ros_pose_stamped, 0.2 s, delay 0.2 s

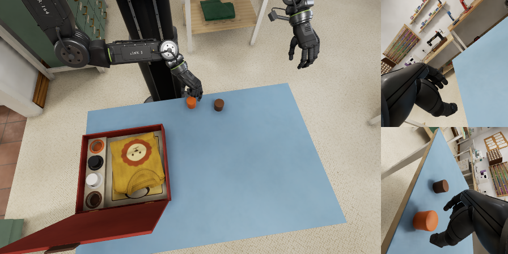R 241 142 864, 39 -17 -91, 40 92 0, 36, tips 12 6 104, 13 72 105, 5 37 62, -8 34 55, -18 33 50. L 237 509 1003, 25 6 -97, -95 -19 -26, 40, tips 12 -13 104, 18 -66 105, 3 -66 105, -10 -66 102, -23 -68 92. Base. Camera 666 118 1529, -40 1 -91, 11 99 -4
right_pose: {position: {x: 0.2410, y: 0.1423, z: 0.8640}, orientation: {x: 0.200, y: 0.956, z: -0.045, w: 0.212}}
right_gripper: {position: 0.0357}
right_thumb: {thumb_x: 0.0122, thumb_y: 0.0063, thumb_z: 0.1043}
right_index: {index_x: 0.0128, index_y: 0.0725, index_z: 0.1055}
right_middle: {middle_x: 0.0052, middle_y: 0.0368, middle_z: 0.0624}
right_ring: {ring_x: -0.0083, ring_y: 0.0337, ring_z: 0.0554}
right_little: {little_x: -0.0183, little_y: 0.0329, little_z: 0.0496}
left_pose: {position: {x: 0.2370, y: 0.5090, z: 1.0027}, orientation: {x: -0.769, y: 0.626, z: -0.079, w: 0.102}}
left_gripper: {position: 0.0402}
left_thumb: {thumb_x: 0.0125, thumb_y: -0.0130, thumb_z: 0.1045}
left_index: {index_x: 0.0176, index_y: -0.0657, index_z: 0.1052}
left_middle: {middle_x: 0.0033, middle_y: -0.0660, middle_z: 0.1054}
left_ring: {ring_x: -0.0104, ring_y: -0.0659, ring_z: 0.1021}
left_little: {little_x: -0.0233, little_y: -0.0676, little_z: 0.0919}
base: {forward: 0.0000, left: 0.0000, turn_left: 0.000}

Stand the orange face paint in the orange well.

right_pose: {position: {x: 0.2407, y: 0.1423, z: 0.8401}, orientation: {x: 0.199, y: 0.956, z: -0.044, w: 0.212}}
right_gripper: {position: 0.0360}
right_thumb: {thumb_x: 0.0123, thumb_y: 0.0064, thumb_z: 0.1043}
right_index: {index_x: 0.0128, index_y: 0.0722, index_z: 0.1055}
right_middle: {middle_x: 0.0052, middle_y: 0.0368, middle_z: 0.0625}
right_little: {little_x: -0.0181, little_y: 0.0329, little_z: 0.0497}
left_pose: {position: {x: 0.2370, y: 0.5091, z: 1.0026}, orientation: {x: -0.769, y: 0.626, z: -0.079, w: 0.102}}
left_gripper: {position: 0.0401}
left_thumb: {thumb_x: 0.0123, thumb_y: -0.0123, thumb_z: 0.1046}
left_index: {index_x: 0.0176, index_y: -0.0660, index_z: 0.1054}
left_middle: {middle_x: 0.0029, middle_y: -0.0666, middle_z: 0.1051}
left_ring: {ring_x: -0.0108, ring_y: -0.0660, ring_z: 0.1025}
left_little: {little_x: -0.0234, little_y: -0.0676, little_z: 0.0924}
